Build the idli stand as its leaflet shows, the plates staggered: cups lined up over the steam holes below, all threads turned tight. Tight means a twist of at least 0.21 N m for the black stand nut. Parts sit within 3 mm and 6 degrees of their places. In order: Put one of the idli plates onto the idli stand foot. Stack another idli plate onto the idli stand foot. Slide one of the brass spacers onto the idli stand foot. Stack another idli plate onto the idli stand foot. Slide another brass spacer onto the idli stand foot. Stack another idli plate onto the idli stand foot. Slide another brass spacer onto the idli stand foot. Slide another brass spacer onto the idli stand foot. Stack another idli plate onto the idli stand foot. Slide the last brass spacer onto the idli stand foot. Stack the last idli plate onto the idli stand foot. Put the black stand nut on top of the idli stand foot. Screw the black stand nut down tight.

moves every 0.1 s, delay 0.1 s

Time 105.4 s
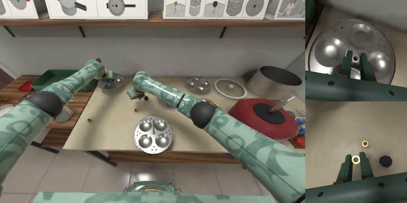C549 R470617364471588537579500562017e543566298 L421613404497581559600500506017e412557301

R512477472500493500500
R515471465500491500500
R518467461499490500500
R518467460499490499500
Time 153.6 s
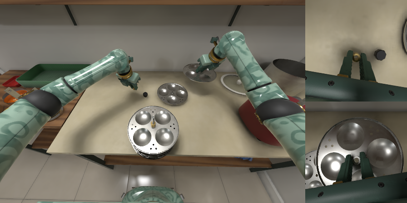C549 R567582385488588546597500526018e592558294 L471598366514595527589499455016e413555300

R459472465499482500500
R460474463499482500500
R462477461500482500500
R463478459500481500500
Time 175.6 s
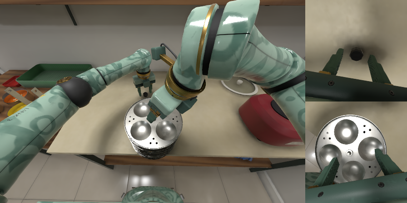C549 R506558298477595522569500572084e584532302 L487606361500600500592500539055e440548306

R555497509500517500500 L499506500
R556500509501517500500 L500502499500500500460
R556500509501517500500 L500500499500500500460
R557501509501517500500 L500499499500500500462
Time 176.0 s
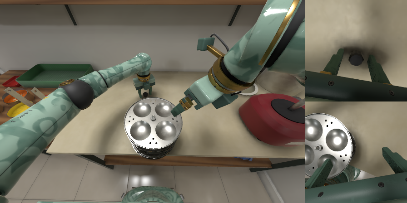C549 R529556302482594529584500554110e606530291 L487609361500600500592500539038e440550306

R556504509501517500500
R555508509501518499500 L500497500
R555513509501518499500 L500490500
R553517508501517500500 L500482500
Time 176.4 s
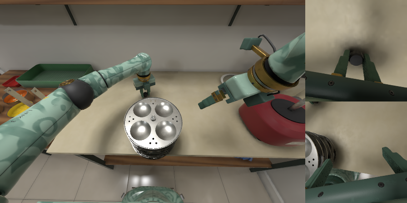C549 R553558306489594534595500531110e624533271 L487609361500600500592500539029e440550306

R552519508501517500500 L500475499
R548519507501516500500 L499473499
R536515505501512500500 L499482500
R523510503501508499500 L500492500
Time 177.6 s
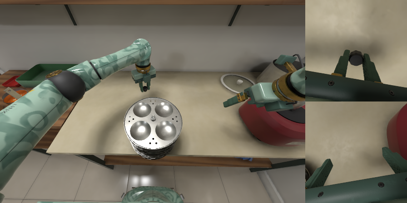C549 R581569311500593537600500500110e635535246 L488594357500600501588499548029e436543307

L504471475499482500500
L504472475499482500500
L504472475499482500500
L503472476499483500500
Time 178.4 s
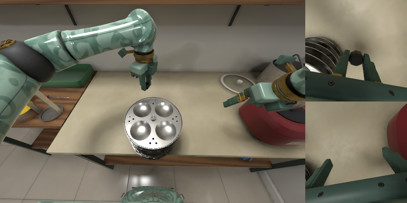C549 R580569311500593537600500500110e635535246 L491570337501600501551499586029e426524307

L504472475499482500500
L504475474499482500500
L505478472499482500500
L505481471499482500500
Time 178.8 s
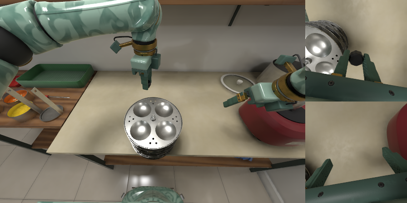C549 R580569311500593537600500500110e635535246 L493559326501600501526499596029e424512304

L505484470500482500500
L505487469500482500500
L506492467499483500500
L506495465499483500500
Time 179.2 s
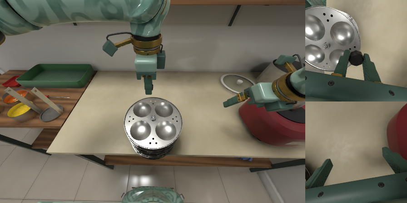C549 R580569311500593537600500500110e635535246 L495554315501600501503499600029e424501301

L507498463499482500500
L506499465499483500500
L505499471499486500500
L504499479499487500500
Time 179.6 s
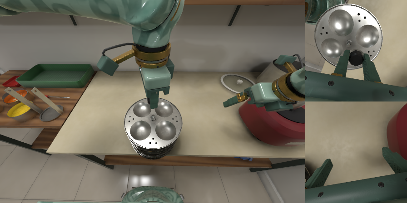C549 R580569311500593537600500500110e635535246 L498553299500600500475500597029e426493297

L502500489500475500500
L500500496500462500500
L500499499500455499500
L500499500500453499500
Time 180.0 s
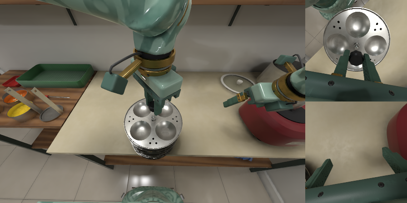C549 R580569311500593537600500500110e635535246 L499553295500600500436500577029e428486292

L500499500499453499500e505483486
L500499500499453500500e502491493
L500499500500453500500e500499499
L500499500500454500500e500499499
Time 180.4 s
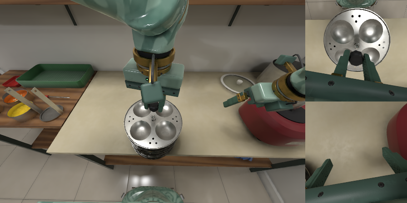C549 R580569311500593537600500500110e635535246 L499553295500600500402500517029e429479287

L499500499500453500500e500497497
L500499499500453500500e501496497
L500499499500454500500
L500499500500457499500e505486487
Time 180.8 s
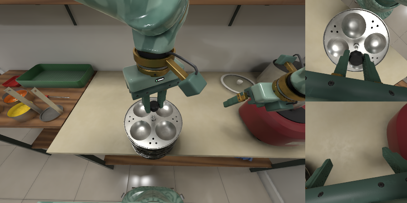C549 R580569311500593537600500500110e635535246 L499553295500600500413500450029e430478286

L500500499500472499500
L499500499500490500500
hold
L500499500
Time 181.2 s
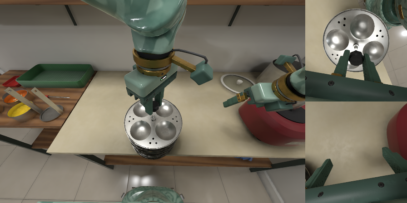C549 R580569311500593537600500500110e635535246 L499553295500600500435500424029e431474283

L500501500
L499509500
L499517500
L499517501
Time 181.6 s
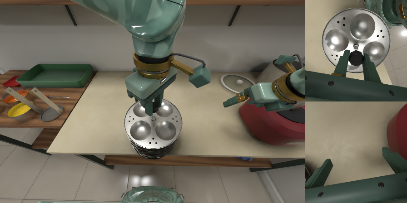C549 R580569311500593537600500500110e635535246 L498555295500600500435500424029e432475283

L499514500
L500510499
L500507499
L500507500
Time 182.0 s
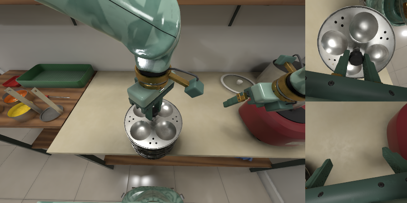C549 R580569311500593537600500500110e635535246 L498561295500600500435500424029e433477286

L500506500
hold
L500500500
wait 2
L500501500501522500500
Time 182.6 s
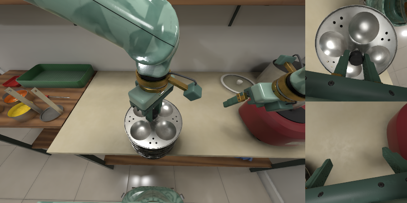C549 R580569311500593537600500500110e635535246 L498563295500600500435500424029e433478287

L500502500501544500500
L500502500500552500500
L500503500500553500500
L500503500500553500500
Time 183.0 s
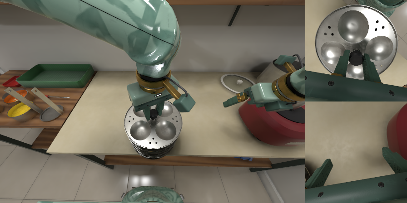C549 R580569311500593537600500500110e635535246 L498563295500600500406500466029e430484292

L499503500500554500500
L499503500500554500500
L499503500500553500500
L499503500500553500500e499531514
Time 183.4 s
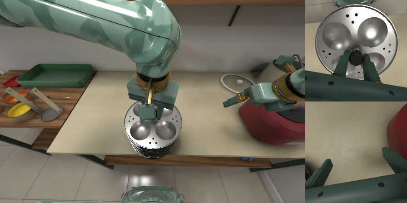C549 R580569311500593537600500500110e635535246 L498563295500600500409500542029e427495298

L499503500501553500500
L499503500501554500500
L499503500501554501500
L499503500501553501500
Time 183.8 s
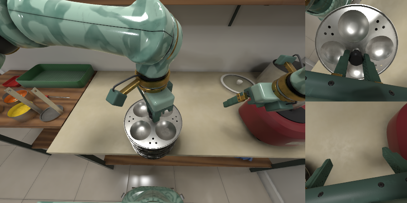C549 R580569311500593537600500500110e635535246 L498563295501600500457500590029e426506303

L499503500501553501500e503529508
L499503500501553500500
L499503500500554500500
L499503500500554500500e504529505
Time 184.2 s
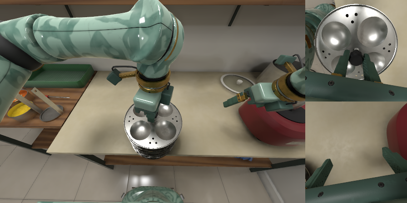C549 R580569311500593537600500500110e635535246 L499563295501600500543500590029e427517306

L499503500501553500500
L499503500501554500500
L499503500501554500500
L499503500501553500500e503510500
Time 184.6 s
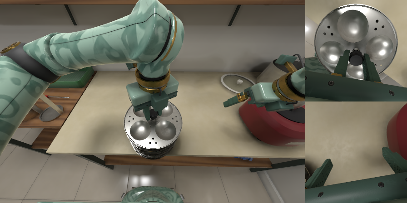C549 R580568311500593537600500500110e635535246 L499563295501600500590499543029e429527307

L499503500501554500500e500503500
L499503500501554500500e499502500
L499503500500554500500e500502500
L499503500500554500500e500502500
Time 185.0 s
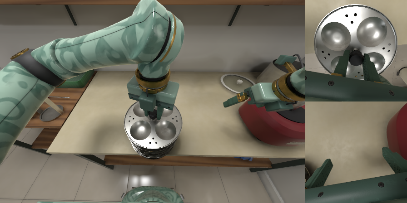C549 R580569311500593537600500500110e635535246 L499563295501600500594499466029e430529308

L499503500501553500500e500502500
L499503500501554500500e500502500
L499503500501554500500e499503500
L499503500501554501500e500502500
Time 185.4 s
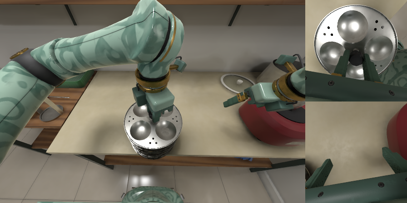C549 R580568311500593537600500500110e635535246 L499563295501600500533500406029e430529308

L499503500501553501500e500502500
L499502500500553500500
L499502500500554500500
L499501500501555500500
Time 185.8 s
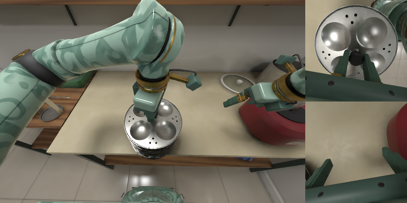C549 R580569311500593537600500500110e635535246 L498563295501600500457500410029e430531308

L499501500501550500500
L499500500500532500500
L499500500500512500500
hold
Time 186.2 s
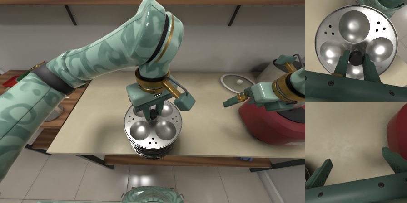C549 R580569311500593537600500500110e635535246 L498563295501600500410500456029e433537308

hold
L499500500500500500517
hold
hold
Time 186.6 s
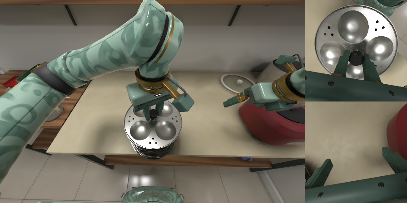C549 R580569311500593537600500500110e635535246 L499563295501600500410500457029e433537308

L500500499
L500500499500489500500
L500499499500468500500
L500499500500452500500
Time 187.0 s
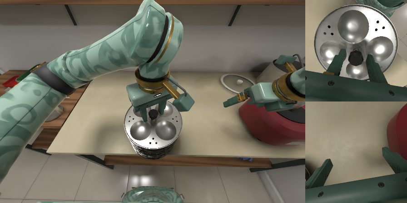C549 R580569311500593537600500500110e635535246 L498564295501600500412500452046e433537308

L500499500500447500500e495479499
L500499500500447500500
L500498500500448500500
L500499500500448500500
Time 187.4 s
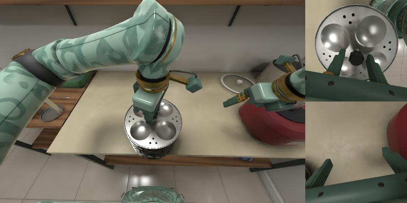C549 R580569311500593537600500500110e635535246 L499564295500600500469500405046e430528307

L501499499500448499500
L501499499500448499500
L500498500500448500500
L499499500499448500500e498477494
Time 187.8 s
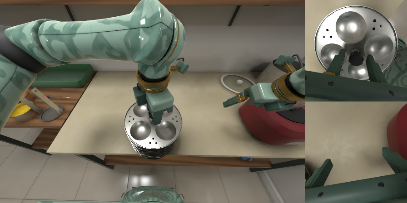C549 R580569311500593537600500500110e635535246 L499564295500600500545500411046e428516306

L500499500500447499500
L500499499500447499500
L500499499500447500500
L500499499499448500500
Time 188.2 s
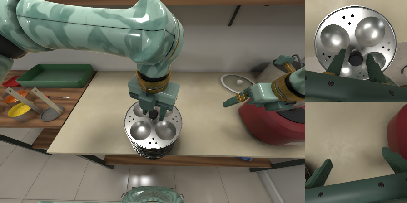C549 R580569311500593537600500500110e635535246 L499563296500600500595500469046e427506303

L500499500499447500500
L500499500500447500500
L500499500500447500500
L500499499500448500500
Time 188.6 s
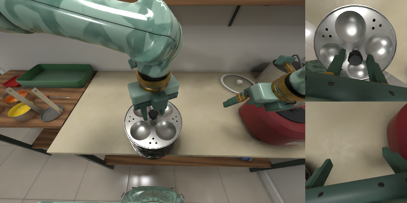C549 R580569311500593537600500500110e635535246 L499563296500600500589500546046e428495298

L500500499500448500500
L500500499500447500500
L500499499500448499500
L500499500500447499500
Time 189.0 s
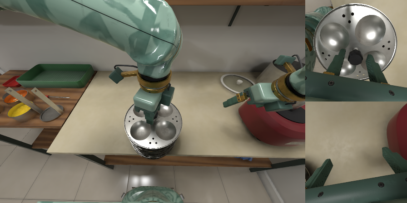C549 R580569311500593537600500500110e635535246 L499563296500600500531500595046e431485292

L499499500499448500500e505488490
L499499500499447500500e501497497
L500500500500447499500e500500500
L500500499500448499500e500500500
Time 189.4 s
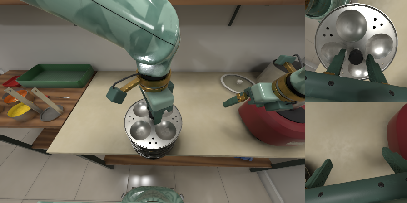C549 R580569311500593537600500500110e635535246 L499563296500600500454500589046e433479288

L500499498499448500500e500500500
L500499499499448500500e500500500
L500500500500447500500e500500500
L500500500500447500500e500500500
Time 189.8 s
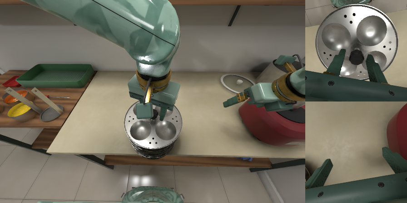C549 R580569311500593537600500500110e635535246 L499563295500600500405500530046e433479288

L500500499500448500500e498502502
L500499499500447499500e502497497
L500500500500447499500
L500499500500459500500
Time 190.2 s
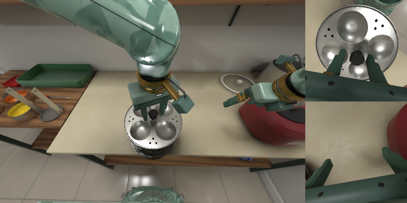C549 R580569311500593537600500500110e635535246 L499563295500600500407500462046e433478287

L500499499500479500500
hold
L499500500
hold
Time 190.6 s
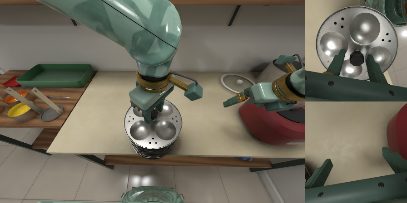C549 R580569311500593537600500500110e635535246 L499563295500600500435500424046e436474283

hold
L498500499
L498500499500500500460
L499500499500500500460
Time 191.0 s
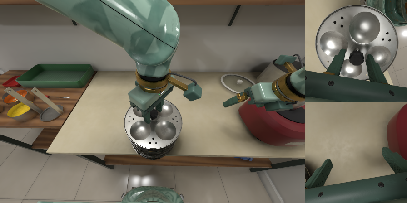C549 R580569311500593537600500500110e635535246 L498563295500600500435500424046e435474283

L500500499500500500460
L500500500500500500490
L500500500500512500490
L500500499500533500490
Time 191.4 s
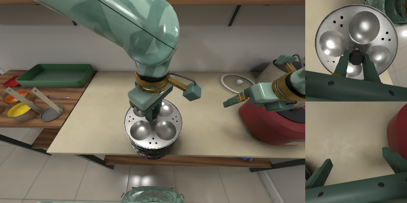C549 R580569311500593537600500500110e635535246 L498563295500600500434500425028e435474283

L500501500500548500500
L500501500500553500500
L499501499500553500500
L499501499500553500500
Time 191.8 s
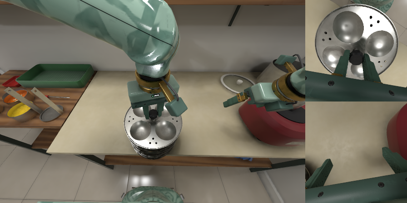C549 R580569311500593537600500500110e635535246 L498563295500600500401500485028e431482290

L499501499500553501500
L499501499501553501500
L499501499500552500500
L499501499500553501500
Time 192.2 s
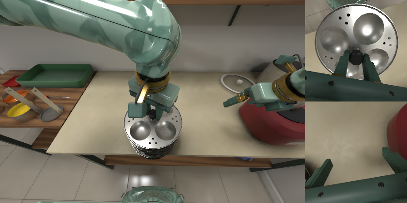C549 R580569311500593537600500500110e635535246 L498563295500600500414500551028e427493297

L499501500500553501500
L499501500500553500500
L499501500501553500500
L499501500501553500500
